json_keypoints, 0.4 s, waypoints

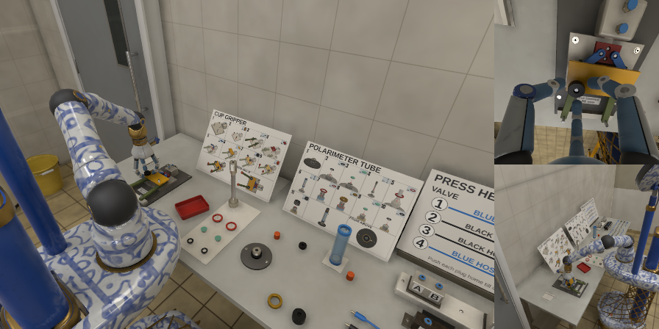R 399 401 864, 1 0 -100, -36 -93 0, 40, tips 0 -28 146, 24 13 146, -24 15 146. Base. Camera -168 -576 1631, 66 49 -57, 61 -79 2
{"arm": {"points": [398.6, 400.9, 984.1, 410.2, 428.8, 864.2, 388.7, 372.9, 864.1], "thumb": [0.0, -27.9, 146.4], "index": [24.3, 13.3, 146.2], "middle": [-24.2, 14.5, 146.3]}, "base": [0.0, 0.0, 0.000]}

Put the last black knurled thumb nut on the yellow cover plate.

{"arm": {"points": [392.5, 370.2, 1011.4, 411.5, 406.5, 894.2, 390.3, 346.7, 889.5], "thumb": [0.0, -29.9, 146.4], "index": [25.4, 14.4, 146.2], "middle": [-26.2, 14.5, 146.3]}, "base": [-0.1, -0.2, 0.000]}
